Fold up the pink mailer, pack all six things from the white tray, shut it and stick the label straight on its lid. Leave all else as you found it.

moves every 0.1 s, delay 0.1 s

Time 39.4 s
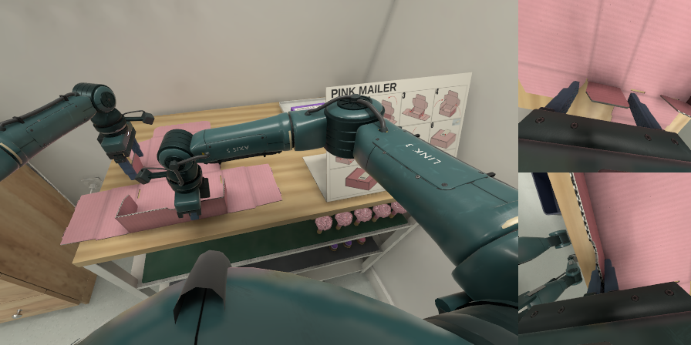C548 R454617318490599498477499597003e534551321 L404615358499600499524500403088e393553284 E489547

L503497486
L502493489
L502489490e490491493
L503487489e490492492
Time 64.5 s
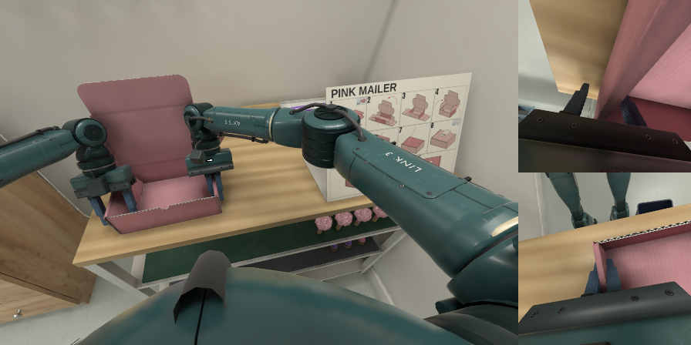C548 R467616330511588455403500475009e525554317 L410618315513588455596500527051e379555270 E489547

L499500500500500501460
L499500500500500500463
hold
hold
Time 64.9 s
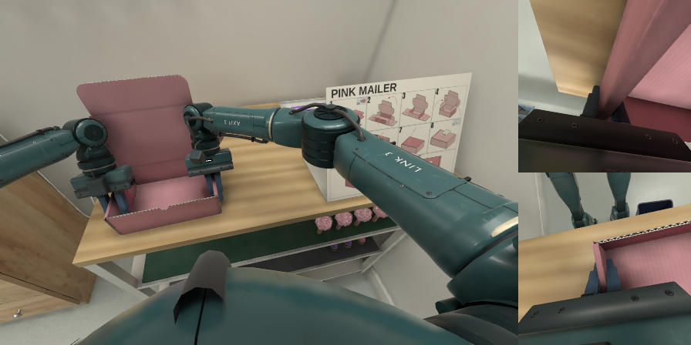C548 R467616330512588455403500475009e525554317 L410618315512588455596500527015e379555270 E489547

hold
R500501500
hold
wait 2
R500505501500500497508 L501504501499499501508
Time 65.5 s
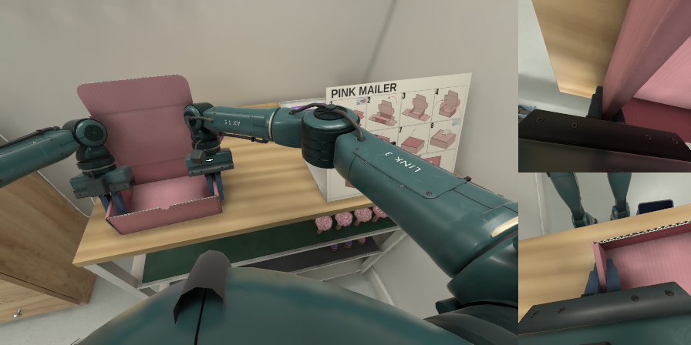C548 R468616331512588455403500474009e525554317 L409618315511588455596501526009e379555270 E489547

R500509502501500496500 L501508501499499503500
R500514502501500494500 L501514501499499505500
R500519502501500494508 L501519501498500505500
R500522501501499494500 L502522500498500504508e506505507
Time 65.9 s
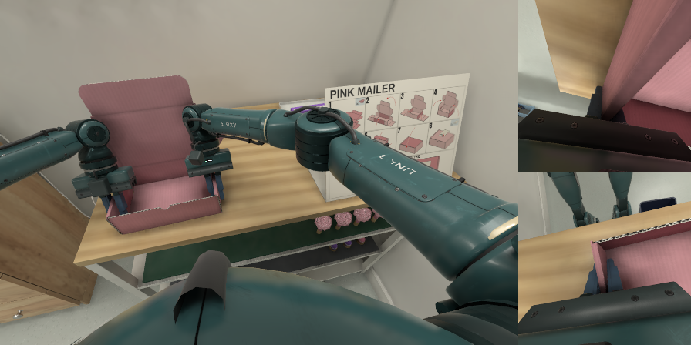C547 R467617332514589456403503475011e521554317 L409619316509589455596504528011e379555272 E489547

R500524500499499495508 L502525500497501503500
R500523499 L503523499495501501508
R500521498496500496508 L503522498
hold
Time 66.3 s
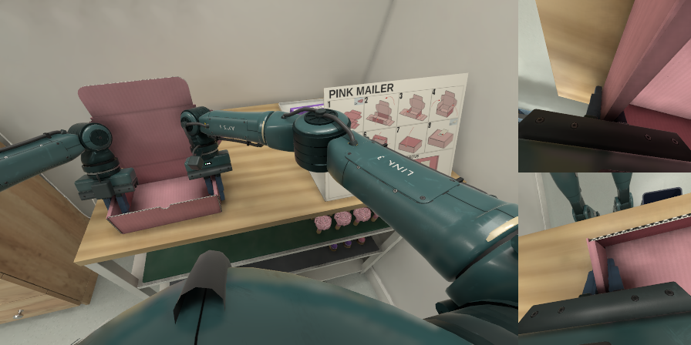C547 R467619334515591462403505475013e520555318 L408621318506591460596506528012e379555272 E489547

R500518496
hold
L503519496490501499500
hold
R500517496491499495515 L503519496490501499514
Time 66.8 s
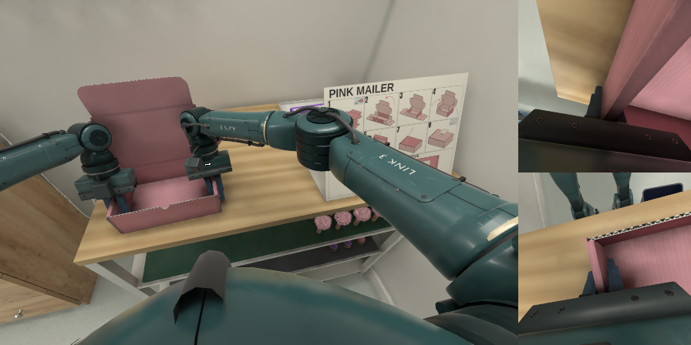C547 R467619334514592463403505475013e521554318 L408621318506592461596506528011e378555272 E489547

R500517496491499495513
hold
hold
R503516494490497495500
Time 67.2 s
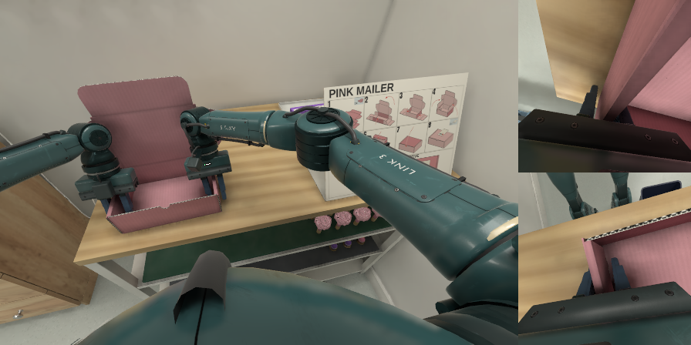C547 R466619335513592464403505477026e521554318 L408621318506592461595506529025e378555272 E489547

R503516494
hold
hold
R502516494 L502517495
R502511494 L502512495
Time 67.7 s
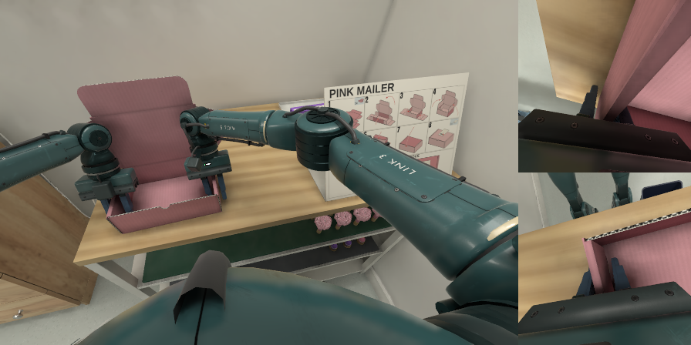C547 R466619334514592464403506477026e521554318 L408621318506592462595506530025e378555271 E489547

R502505494490498496500 L502507495
R503499495490498500500 L501500495491503495500
R503491496491497503500 L500492496495503492500
R503475497499498504500e517483509 L500476497502502496500
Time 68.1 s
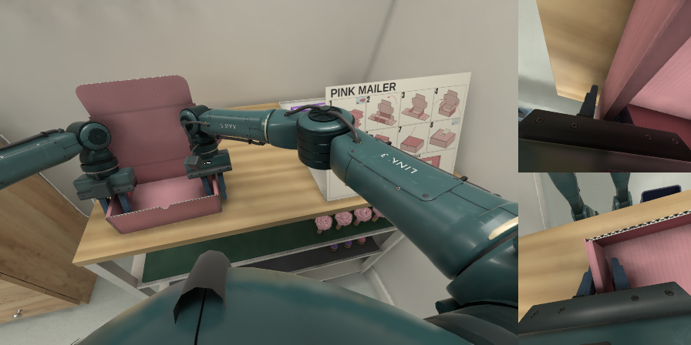C547 R467618332513591460403504476026e523554317 L409620316508591459596505529025e379554270 E489547

R501458498508499504500 L500458498509501501500
R502449498514500504500 L501449498513500504500
R501453499513500503500 L500454498513500504500
R500471501508500502500 L500471500509500502500
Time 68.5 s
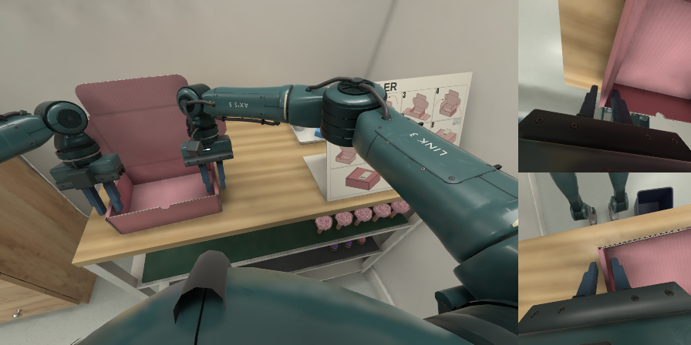C548 R468603331508595469403500474026e533543321 L409605315508595469596500527025e373548263 E489547

R499490500
R500501500500500500500
hold
L500501499
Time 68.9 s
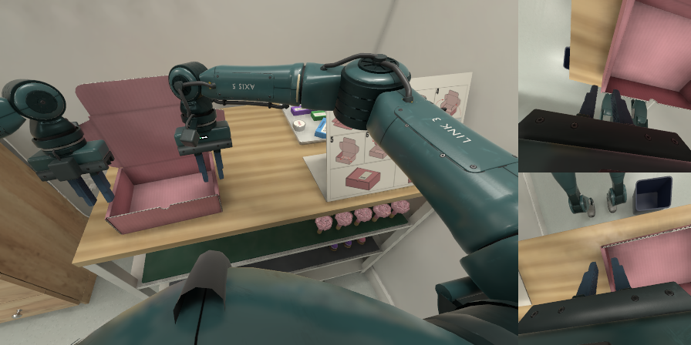C548 R468595331506597477403500474026e536538322 L409597315507597477596500527025e372545260 E489547

hold
R500501500
R500501499
hold
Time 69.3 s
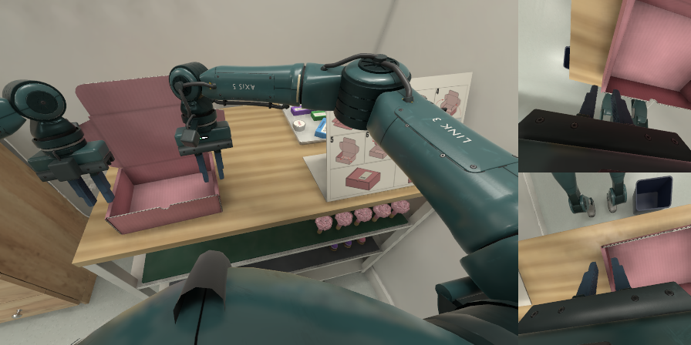C548 R468595331506597477403500474026e536538322 L409597315507597477596500527025e371545260 E489547

hold
hold
R500498500e500497500 L500498500e500494500
R500491500e500490500 L500491500e500487501
R500483500e500484500 L500483500e500483501
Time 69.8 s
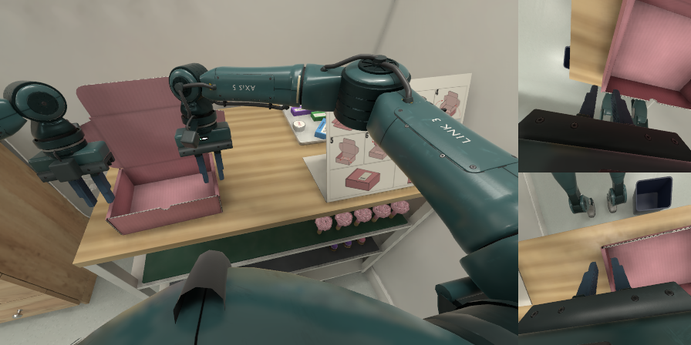C548 R468596331506597477403500474026e536538322 L409598315507597477596500527025e371545260 E489547

R500478500e500482500 L500478500e500482501
R500480500e500482500 L500480500e501482500
R500483500e500482500 L500483500e500482500
R500487500e500484500 L500488500e501483500
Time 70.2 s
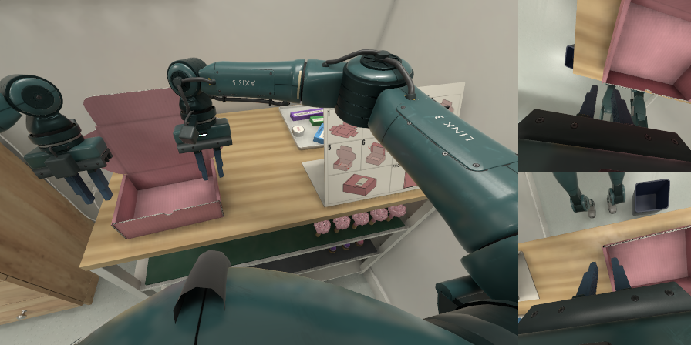C548 R468593331506597477403500474026e537537322 L409595315507597477596500527025e371543260 E489547

Re501490500 Le500489500
hold
hold
hold
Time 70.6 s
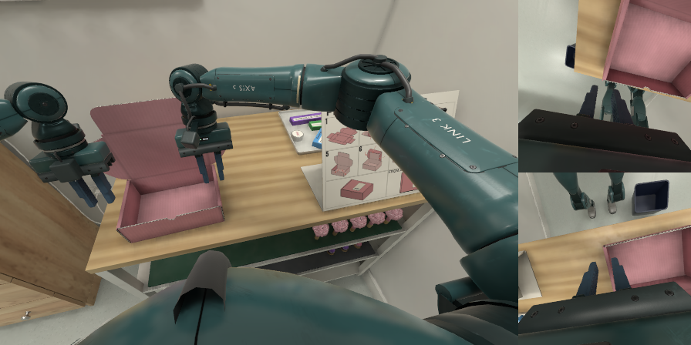C548 R468596331506597477403500474026e536538322 L409598315507597477596500527025e371544260 E489547

L500499500
hold
B499498504
B498496511
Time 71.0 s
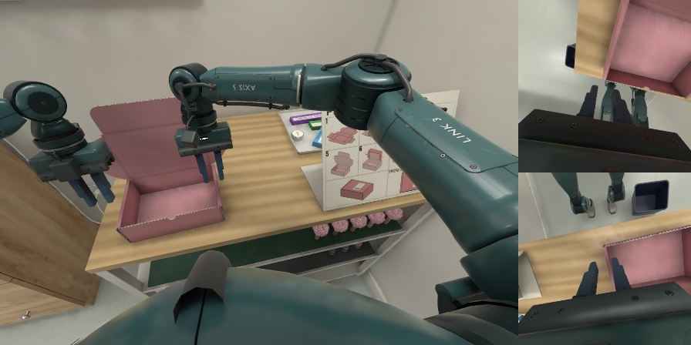C548 R468596331506597477403500474026e536538322 L409598315507597477596500527025e371544260 E489547

B496493519
B495491526
B493488533
B492485541
